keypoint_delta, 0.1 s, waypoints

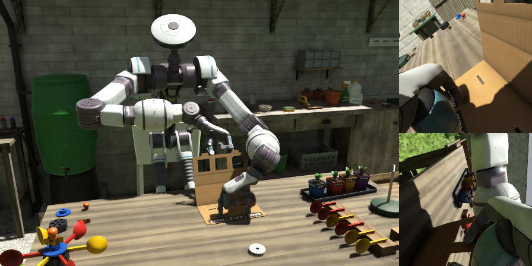R 99 496 1349, 15 71 -69, 98 -2 19, 35, tips 20 17 154, 23 91 154, 8 54 93. L 136 660 1167, 0 100 -1, 98 0 19, 64, tips 20 0 154, 21 -115 155, 8 -55 91. Base. Camera 1502, 0 28 96, 100 1 0

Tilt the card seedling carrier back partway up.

R500507513495499498503499500t501501500i497510500m501500500 L501507501491500500504499502t501496500i500503501m501500493 B500500500
